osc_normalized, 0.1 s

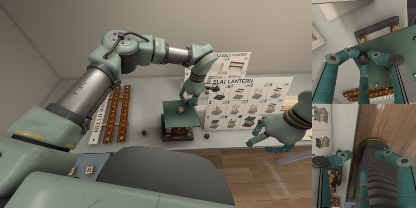R 319 -352 999, -1 0 -100, -99 13 1, 53, tips 0 -35 147, 30 17 147, -30 17 147. L 505 -107 975, 0 0 -100, -94 -33 0, 21, tips 0 17 146, 18 -8 147, -16 -10 146. Base. Head 8 50. Camera 102 6 1425, 63 9 -77, 14 -99 0

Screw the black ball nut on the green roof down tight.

[0.000, 0.000, 0.000, 0.000, 0.000, 0.000, 0.25, 0.000, 0.000, 0.000, 0.000, 0.000, 0.000, 0.000, 0.000, 0.000, 0.000, 0.002, -0.001, 0.001, 0.003, -0.254, 0.92, 0.000, 0.000, 0.000, 0.000, 0.000, 0.000, 0.000, 0.000, 0.000, 0.000, 0.000, 0.000, 0.000, 0.000]
